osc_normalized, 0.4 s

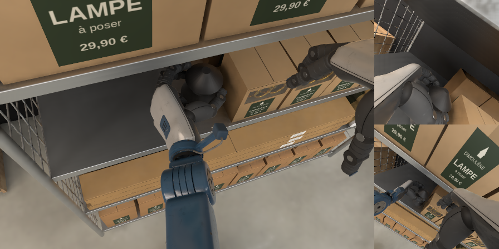R 400 -121 1334, 0 0 -100, 100 0 0, 136, tips 21 -15 175, 30 148 177, 6 149 178, -18 150 173, -40 147 146. L 626 -26 1159, 53 -78 -34, -83 -56 0, 76, tips 22 -19 177, 34 -120 178, 9 -111 178, -14 -60 80, -31 -59 72. Camera 270 203 1747, 40 -24 -89, -34 -93 10

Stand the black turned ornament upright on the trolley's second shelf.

[0.000, 0.000, 0.000, 0.000, 0.000, 0.000, -1.00, 0.000, 0.000, 0.000, 0.000, 0.000, 0.000, 0.000, 0.000, 0.000, 0.000, 0.000, 0.000, 0.000, 0.000, 0.000, 0.003, 0.003, -0.003, 0.000, 0.000, 0.000, -0.12, -0.009, 0.072, 0.006, 0.002, -0.039, 0.000, -0.002, -0.036, 0.010, -0.001, 0.003, -0.002, 0.000, 0.000, 0.000]
